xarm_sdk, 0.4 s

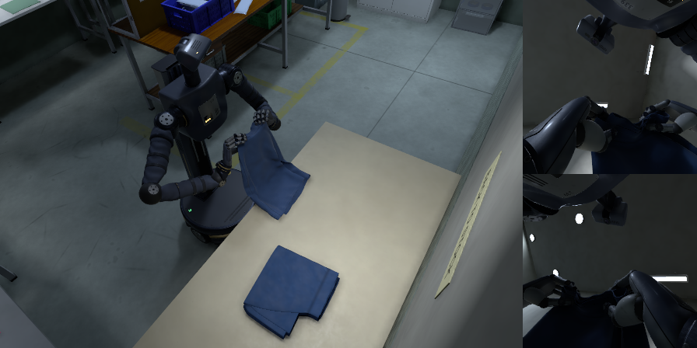R 386 -64 1069, 50 82 26, -46 0 89, 1, tips 16 44 122, 20 62 126, 3 58 125, -12 53 122, -27 56 109. L 387 40 1070, 51 -82 27, 47 0 -88, 0, tips 17 -44 122, 20 -61 126, 3 -57 125, -12 -53 122, -28 -54 109. Base. Camera 1153 -858 2147, -42 48 -77, 80 59 -7
right.set_servo_cartesian([386.5, -64.0, 1069.1, 73.5, 22.2, 142.2])
right.set_gripper_position(6)
right.move_thumb(15.6, 44.3, 121.6)
right.move_index(19.5, 61.6, 125.9)
right.move_middle(3.1, 58.4, 124.8)
right.move_ring(-12.3, 53.4, 121.9)
right.move_little(-27.3, 55.6, 109.5)
left.set_servo_cartesian([387.3, 39.8, 1070.2, -73.3, 22.5, -141.7])
left.set_gripper_position(0)
left.move_thumb(16.7, -44.5, 122.1)
left.move_index(20.3, -60.5, 126.1)
left.move_middle(3.5, -57.5, 124.9)
left.move_ring(-12.2, -52.8, 122.0)
left.move_little(-27.9, -54.4, 109.4)
base.move(0.0, 0.0, 0.0)

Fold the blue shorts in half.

right.set_servo_cartesian([393.1, -64.0, 1071.1, 78.7, 15.8, 143.4])
right.set_gripper_position(5)
right.move_thumb(18.7, 67.5, 109.5)
right.move_index(19.6, 40.9, 117.8)
right.move_middle(4.0, 50.2, 121.0)
right.move_little(-27.4, 56.0, 109.5)
left.set_servo_cartesian([394.1, 40.8, 1071.2, -78.8, 15.5, -143.6])
left.move_thumb(19.0, -68.9, 109.4)
left.move_index(20.1, -40.6, 118.0)
left.move_middle(4.3, -49.3, 121.1)
left.move_ring(-12.0, -53.0, 121.7)
left.move_little(-27.8, -55.1, 109.4)
base.move(-0.2, 0.0, 0.0)
